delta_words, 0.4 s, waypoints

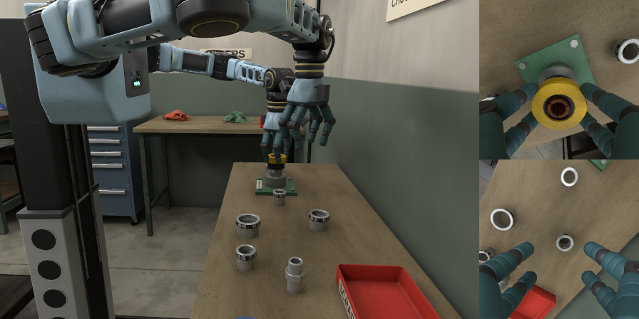R 146 151 681, 0 100 0, 85 0 53, 52, tips 19 -34 131, 19 34 131, -19 34 131, -19 -34 131. L 109 248 905, 0 100 0, -46 0 -89, 43, tips 19 29 131, 19 -29 131, -19 -29 131, -19 29 131. Base. Camera 351, 0 27 96, 100 0 0

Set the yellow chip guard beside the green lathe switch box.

R left 1 down 2 away 7 cw 2 open 1t500500499i500500500m500500500r500500500 L right 5 up 27 away 7 ccw 4 close 16t500485496i500525492m500525492r500475492 B500500500
